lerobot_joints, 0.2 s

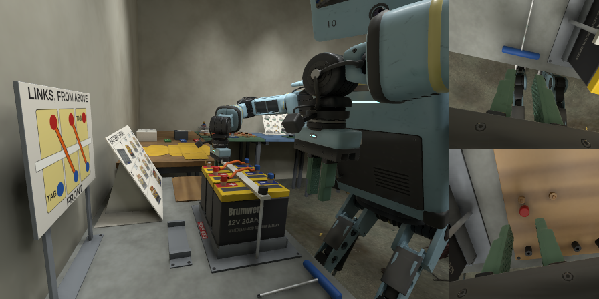R joints 100 77 -89 120 78 -77 48, 396 -384 83, 0 0 -100, -6 -100 0, 29. L joints 131 32 -101 116 101 -82 73, 416 105 209, -5 0 -100, -16 -99 1, 22. Torso joints 392. Base. Camera 751 364 352, -44 -88 -19, -90 44 5
{"right_j1.pos": 99.6, "right_j2.pos": 77.5, "right_j3.pos": -89.5, "right_j4.pos": 120.2, "right_j5.pos": 77.8, "right_j6.pos": -77.3, "right_j7.pos": 47.6, "right_grip.pos": 26, "left_j1.pos": 130.7, "left_j2.pos": 32.2, "left_j3.pos": -101.0, "left_j4.pos": 116.4, "left_j5.pos": 100.7, "left_j6.pos": -81.7, "left_j7.pos": 73.0, "left_grip.pos": 20, "t1.pos": 392.3, "forward.pos": 0.0, "left.pos": 0.0, "turn_left.pos": 0.0}

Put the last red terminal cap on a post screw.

{"right_j1.pos": 97.1, "right_j2.pos": 76.4, "right_j3.pos": -90.3, "right_j4.pos": 118.9, "right_j5.pos": 75.5, "right_j6.pos": -74.6, "right_j7.pos": 48.0, "right_grip.pos": 26, "left_j1.pos": 130.7, "left_j2.pos": 32.2, "left_j3.pos": -101.1, "left_j4.pos": 116.5, "left_j5.pos": 100.7, "left_j6.pos": -81.7, "left_j7.pos": 72.9, "left_grip.pos": 20, "t1.pos": 392.3, "forward.pos": 0.1, "left.pos": 0.0, "turn_left.pos": 0.0}
